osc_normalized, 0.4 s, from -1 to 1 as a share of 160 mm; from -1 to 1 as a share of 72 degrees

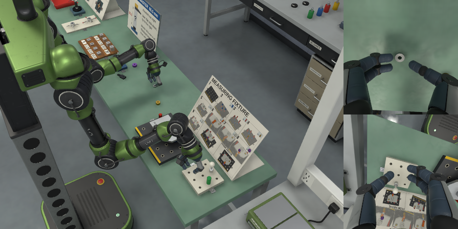R 423 -463 151, 0 0 -100, -36 93 0, 28, tips 0 -23 146, 12 22 146, -12 22 147. L 611 214 22, 0 0 -100, 0 -100 0, 30, tips 0 24 129, 12 -23 131, -12 -23 130. Base. Camera -77 -1159 1367, 35 60 -72, 86 -50 0

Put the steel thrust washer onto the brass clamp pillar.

[0.000, 0.000, 0.000, 0.000, 0.000, 0.000, 0.56, 0.000, 0.000, 0.000, 0.000, 0.000, 0.000, 0.000, 0.000, 0.000, 0.000, 0.002, -0.054, 0.000, 0.000, 0.000, 0.52, 0.000, 0.000, 0.000, 0.000, 0.000, 0.000, 0.000, 0.000, 0.000, 0.000, 0.000, 0.000]
